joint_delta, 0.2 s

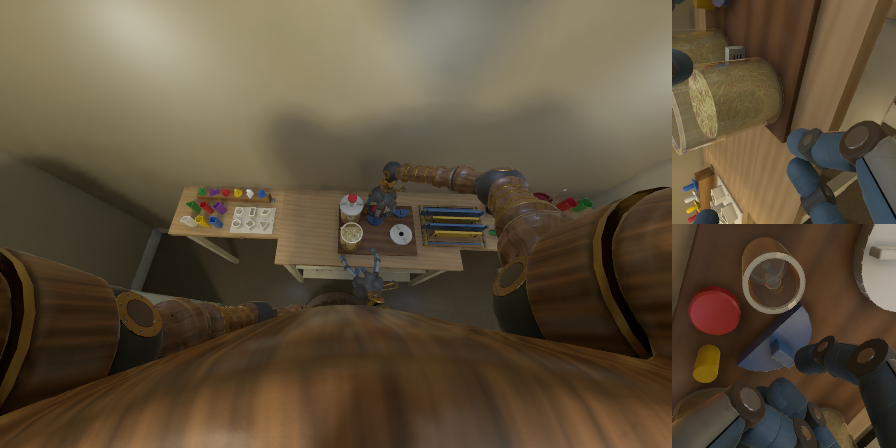R joints 42 58 -120 65 82 -59 -123, 584 -259 88, -22 10 -97, -88 42 24, 0, tips 0 33 118, 25 0 179, 0 -3 160, -25 0 179. L joints 33 5 -127 77 -45 -89 155, 308 -135 107, 76 11 -64, -35 -77 -54, 97, tips 0 17 179, 100 0 179, 0 -100 179, -17 0 179. Torso joints 730. Camera 94 -8 1131, 40 -3 -92, -8 -100 0

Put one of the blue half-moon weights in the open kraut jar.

R488487493474508517494500t500502504i500500500m500486489r500500500 L500501499502501499499500t500500500i501500500m500499500r500500500 T499
